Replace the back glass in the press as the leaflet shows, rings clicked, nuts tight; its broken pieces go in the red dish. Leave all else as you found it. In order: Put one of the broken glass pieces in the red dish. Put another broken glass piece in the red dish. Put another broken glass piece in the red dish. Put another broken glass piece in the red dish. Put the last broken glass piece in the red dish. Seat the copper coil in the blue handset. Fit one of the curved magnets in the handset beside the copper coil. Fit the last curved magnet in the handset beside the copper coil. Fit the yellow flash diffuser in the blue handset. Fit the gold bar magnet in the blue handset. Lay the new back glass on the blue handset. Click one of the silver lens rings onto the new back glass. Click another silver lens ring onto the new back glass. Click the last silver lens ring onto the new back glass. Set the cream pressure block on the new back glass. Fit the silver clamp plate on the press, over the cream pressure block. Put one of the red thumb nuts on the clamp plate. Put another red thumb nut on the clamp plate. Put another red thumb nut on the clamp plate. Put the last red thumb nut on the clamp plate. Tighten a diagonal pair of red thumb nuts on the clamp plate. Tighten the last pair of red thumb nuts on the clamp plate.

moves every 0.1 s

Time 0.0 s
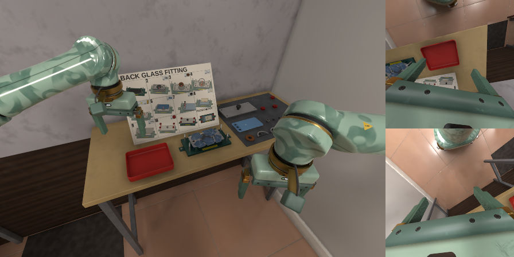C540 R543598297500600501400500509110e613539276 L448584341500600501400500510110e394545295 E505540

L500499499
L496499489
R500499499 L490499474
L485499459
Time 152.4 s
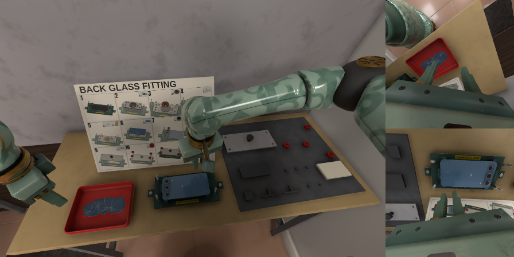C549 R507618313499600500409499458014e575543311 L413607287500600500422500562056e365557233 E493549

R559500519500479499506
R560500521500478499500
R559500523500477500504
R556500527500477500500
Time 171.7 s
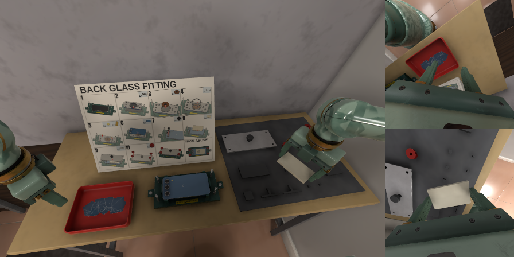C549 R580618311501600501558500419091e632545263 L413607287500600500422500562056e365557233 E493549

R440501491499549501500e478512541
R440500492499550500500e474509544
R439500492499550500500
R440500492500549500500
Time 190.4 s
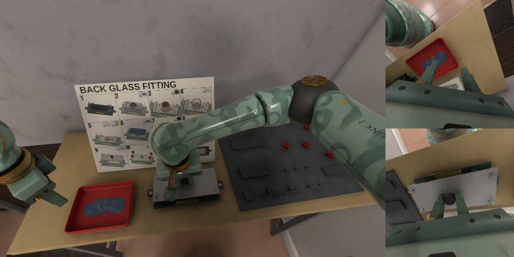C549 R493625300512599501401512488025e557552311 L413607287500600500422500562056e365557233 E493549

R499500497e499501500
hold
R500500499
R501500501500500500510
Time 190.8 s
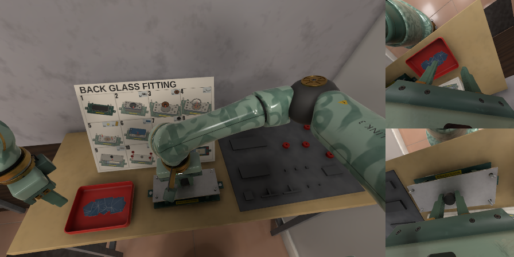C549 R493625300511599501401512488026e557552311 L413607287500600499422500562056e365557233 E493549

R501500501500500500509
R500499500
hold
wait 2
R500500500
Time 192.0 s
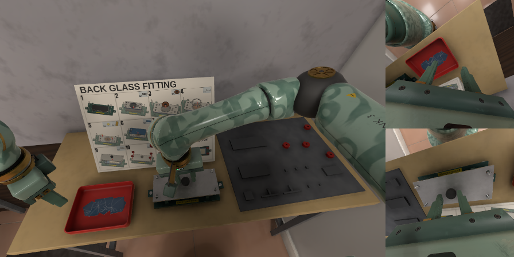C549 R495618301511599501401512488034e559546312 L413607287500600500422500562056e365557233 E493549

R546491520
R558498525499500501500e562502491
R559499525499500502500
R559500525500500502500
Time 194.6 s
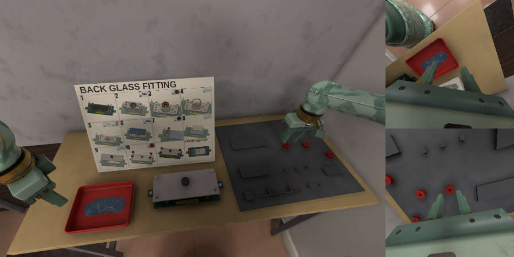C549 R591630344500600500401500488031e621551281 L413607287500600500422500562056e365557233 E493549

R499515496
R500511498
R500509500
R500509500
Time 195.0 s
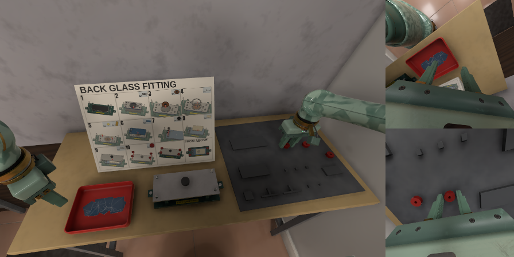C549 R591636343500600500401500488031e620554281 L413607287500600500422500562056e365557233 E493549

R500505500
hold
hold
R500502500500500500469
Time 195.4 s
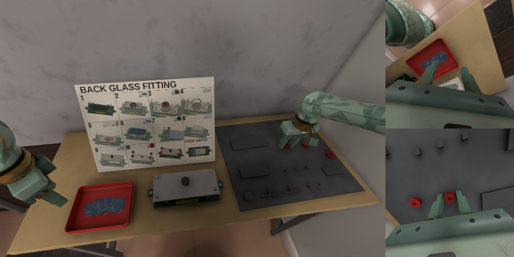C549 R591637343500600500401500488031e620554281 L413607287500600500422500562056e365557233 E493549

hold
hold
hold
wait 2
R498485499
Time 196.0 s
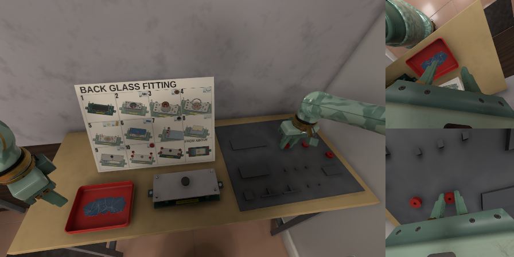C549 R591637343501600500401501488022e620554282 L413607287500600500422500562056e365557234 E493549

R494467498
R481457494
R465458489
R451473485
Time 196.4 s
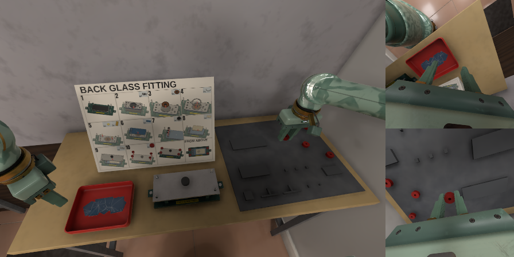C549 R580619340500600502401501488022e622548281 L413607287500600500422500562056e365557233 E493549

R440488483498500500500e485494520
R437497482
R436499483
R437499482
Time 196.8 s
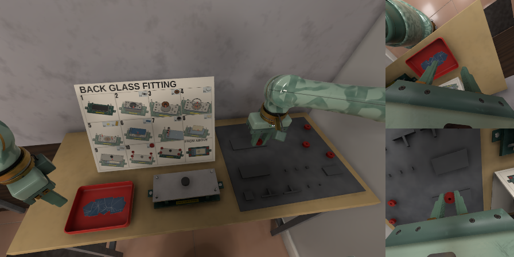C549 R552617332501600500401501488022e613547291 L413607287500600499422500562056e365557233 E493549

R437499482
R438500483
R437500482
R437499482500500500500
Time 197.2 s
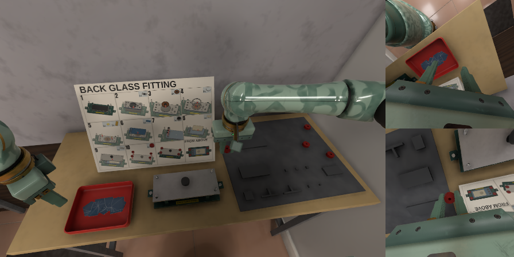C549 R524617324500600500401500488022e596548303 L413607287500600499422500562056e365557233 E493549

R437499483
R437499483
R438499483
R438500483
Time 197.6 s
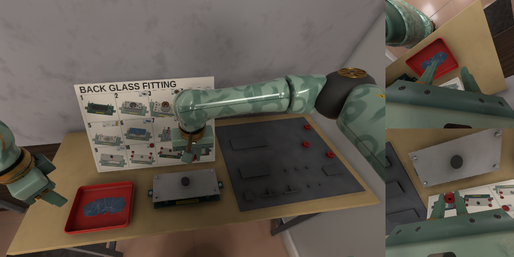C549 R496617316501600500401501488022e570548311 L413607287500600499422500562056e365557233 E493549

R441500484
R447500486
R455500488
R467505491
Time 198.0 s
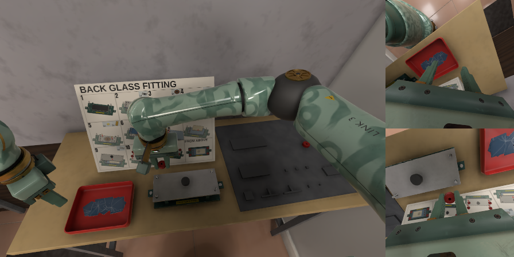C549 R473618310501600500401501488022e547548311 L413607287500600499422500562056e365557233 E493549

R480510495
R492507499
R498502500
hold
hold
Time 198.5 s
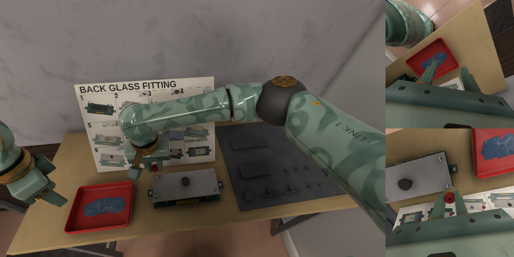C549 R470620309500600500401500488022e542551309 L413607287500600500422500562056e365557233 E493549

hold
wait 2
R502500495e502503500
R503501491e503504500
R503501489
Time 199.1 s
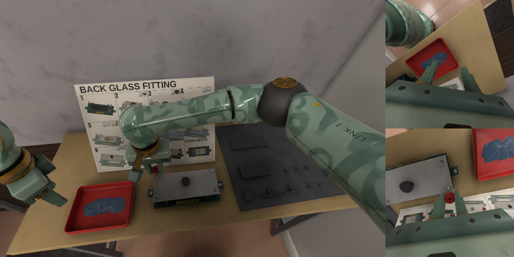C549 R470621307500600500401500488022e542552309 L413607287500600500422500562056e365557233 E493549

R503501490
R501501494
R500502498
R500503499
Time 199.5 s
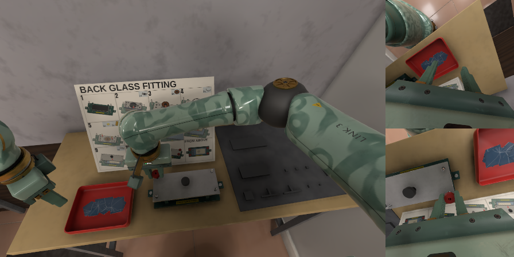C549 R471621305500600500401500488022e543552309 L413607287500600500422500562056e365557233 E493549

R501503500
R501506500
R500509499
R500506499
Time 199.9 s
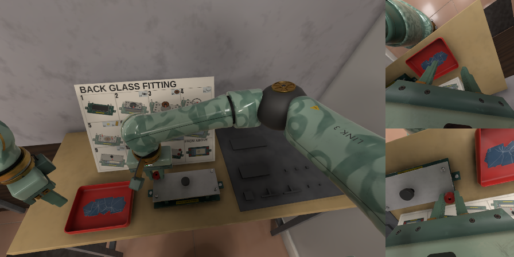C549 R471624305500600500401500488022e543554309 L413607287500600500422500562056e365557233 E493549

hold
hold
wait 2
R501501499499500500511
hold
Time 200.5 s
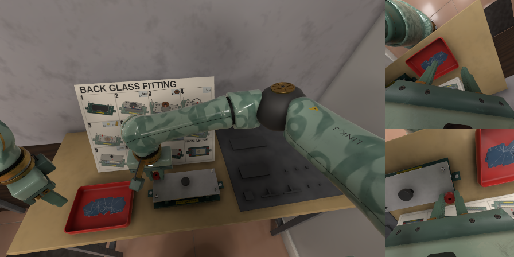C549 R471624305500600500401500488024e543554309 L413607287500600500422500562056e365557233 E493549

hold
hold
R501491500
R502476500
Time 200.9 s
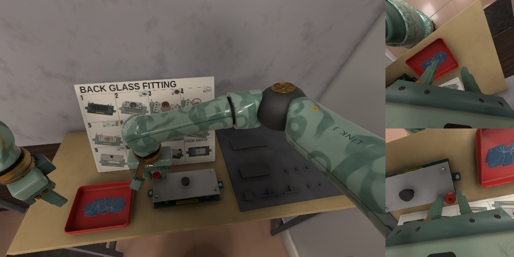C549 R471623305500600500401500488033e543553309 L413607287500600500422500562056e365557233 E493549

R516474504500499500500
R538485510500498500500
R555495515500498500500
R560499517500498500500
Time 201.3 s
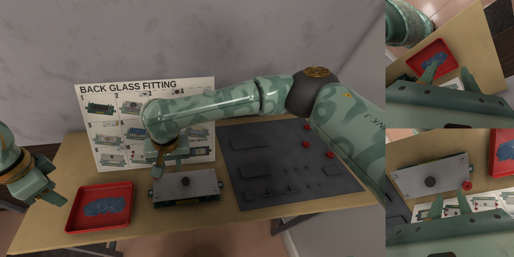C549 R486616309499600500401499486033e558547312 L413607287500600500422500562056e365557233 E493549

R560500516499497499500e559503495
R560500516499497499500e558503490
R561501516500497499500
R561500517500496499500
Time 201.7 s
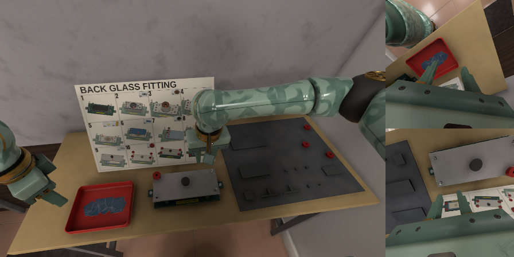C549 R512616317499600500402499482033e584548308 L413607287500600500422500562056e365557233 E493549

R561500517500496500500
R560500516500497500500
R560500516500497499500
R559500516500496499500
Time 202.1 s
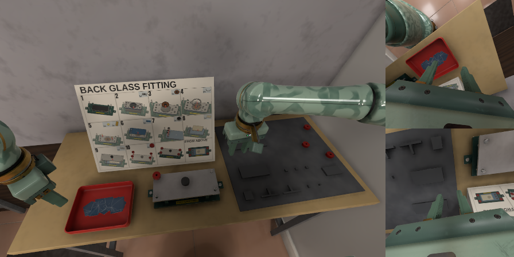C549 R539616324499600500403499476033e606548297 L413607287500600500422500562056e365557233 E493549

R560500517500496499500
R560500517500497500500
R560500517500497500500
R559500516501496499500
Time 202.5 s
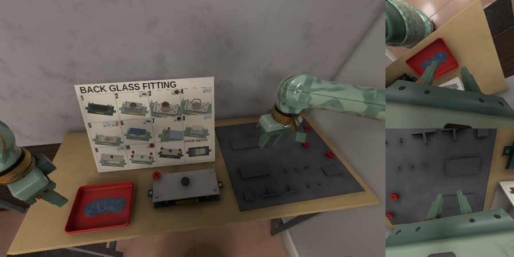C549 R566617332499600499404499471033e619547284 L413607287500600500422500562056e365557233 E493549

R560499517501496499500
R560499517500497500500
R559501517500498500500
R557503516501498499500
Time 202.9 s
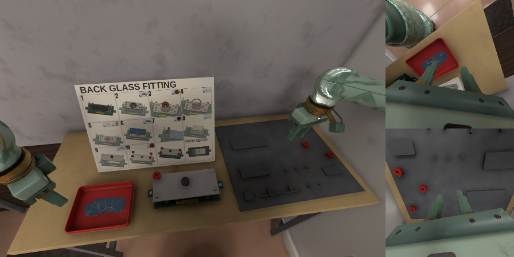C549 R589617339499600499406499466033e625546276 L413607287500600500422500562056e365557233 E493549

R550509514501497499500
R538518511
R525523508501499499500
R512523505
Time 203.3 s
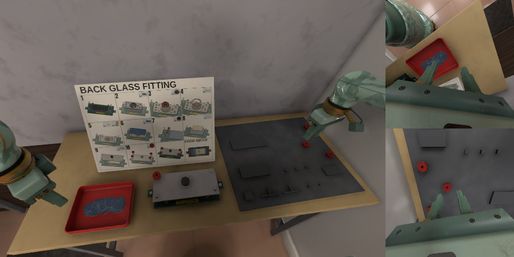C549 R610624345500600499407499463033e625549276 L413607287500600500422500562056e365557233 E493549

R503517502
R500508500
hold
hold
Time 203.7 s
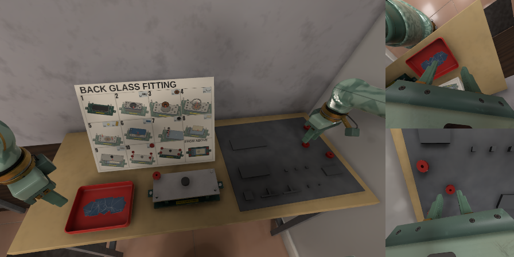C549 R611628345500600500407500463033e624551277 L413607287500600500422500562056e365557233 E493549

hold
hold
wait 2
R500508497
R500515495
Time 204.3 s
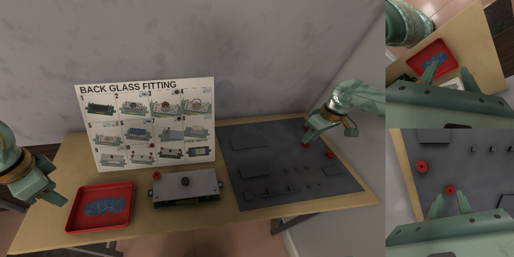C549 R611630345500600500407500463033e624551277 L413607287500600500422500562056e365557233 E493549

R500514496
R500511499
R500510500
R500509500
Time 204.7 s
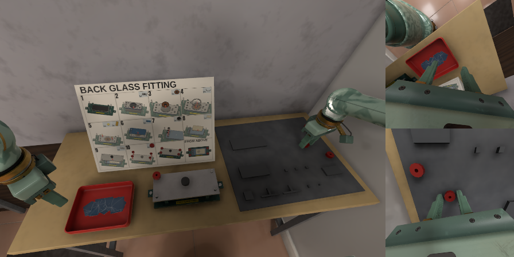C549 R611636344500600500407500463033e623554277 L413607287500600500422500562056e365557233 E493549

hold
hold
hold
R500501499500500500467
hold
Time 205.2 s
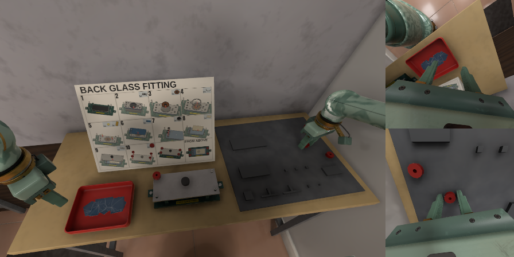C549 R611637344500600500407500463033e623554277 L413607287500600500422500562056e365557233 E493549

hold
hold
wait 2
R499484499500498500500
R495467497500495501500
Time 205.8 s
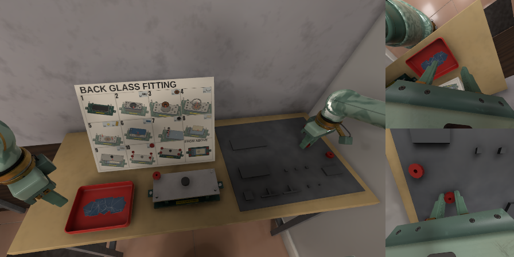C549 R611634343501600500408500462023e624553276 L413607287500600499422500562056e365557233 E493549

R482458492500490501500
R466458486499486500500
R453472481499483500500e503488498
R444488477499481500500
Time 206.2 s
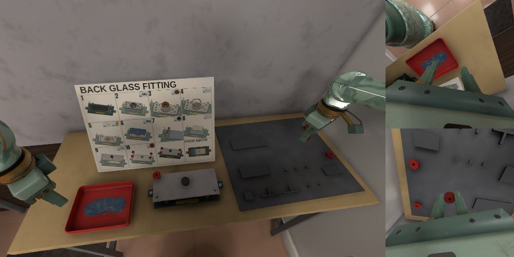C549 R600619340500600501415501447023e627547273 L413607287500600500422500562056e365557233 E493549

R440496476499480500500
R439499475499478500500
R439500475499477501500
R439501475499476501500
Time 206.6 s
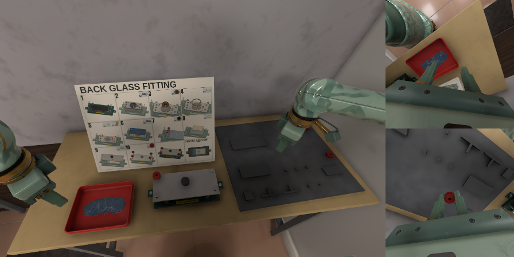C549 R571617328500600500439500421023e623548279 L413607287500600499422500562056e365557233 E493549

R439501475499475500500
R439500475500475500500e473505530
R439499476500475500500
R441499476500475500500
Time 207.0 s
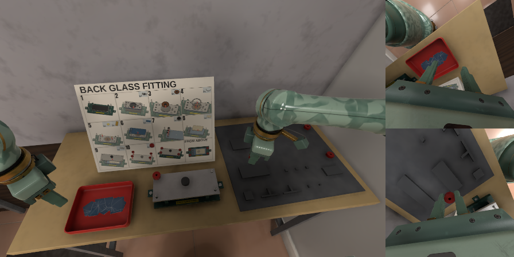C549 R544617317501600500474501404023e611551292 L413607287500600499422500562056e365557233 E493549

R441500476499475501500
R440500476499475501500
R441500476500476500500
R441499476500477500500
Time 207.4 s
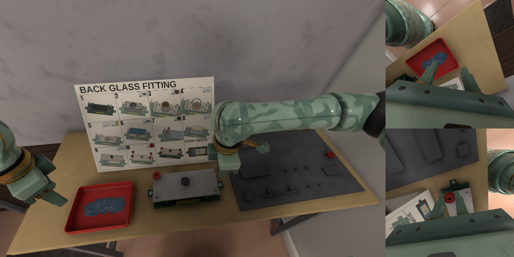C549 R517617306501600500512500401023e589554305 L413607287500600499422500562056e365557233 E493549

R441499476500478501500
R440500476500479501500
R441500477500481501500
R443499478500482501500e441508499
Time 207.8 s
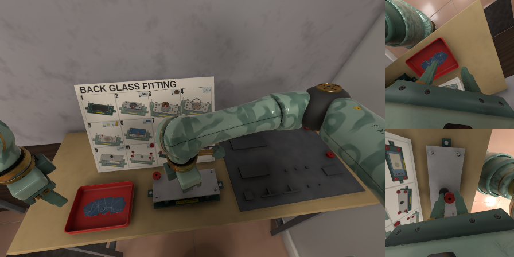C549 R490617295501600500543499410023e561556310 L413607287500600499422500562056e365557233 E493549

R450500480500485501500e449509494
R457501483500489501500
R469505488500492501500
R482510493500495501500
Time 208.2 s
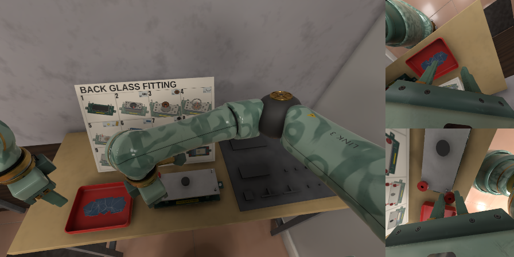C549 R471618288501600500559499420023e542559308 L413607287500600500422500562056e365557233 E493549

R492507497
R498502500
hold
hold
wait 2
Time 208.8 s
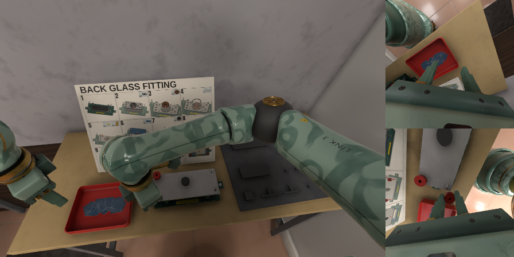C549 R469620287500600500561500420023e540561306 L413607287500600500422500562056e365557233 E493549

hold
R507501505
R512502509
R509502507
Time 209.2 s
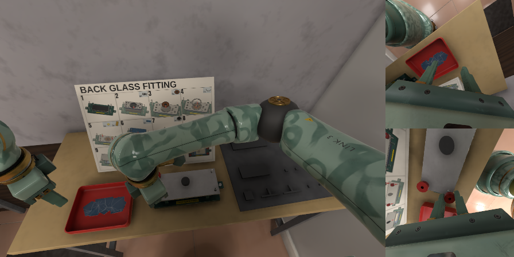C549 R472621289500600500561500420023e543561307 L413607287500600500422500562056e365557233 E493549

R503502502
R500503500
R500504500
R500506500
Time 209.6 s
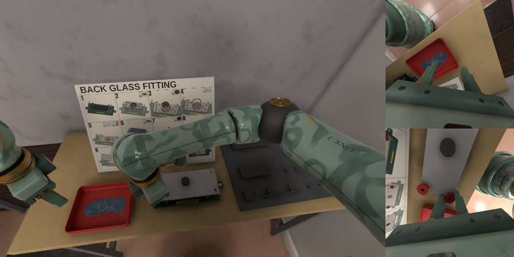C549 R472623290500600500561500420023e543562307 L413607287500600500422500562056e365557233 E493549

R500509499
R500506499
hold
hold
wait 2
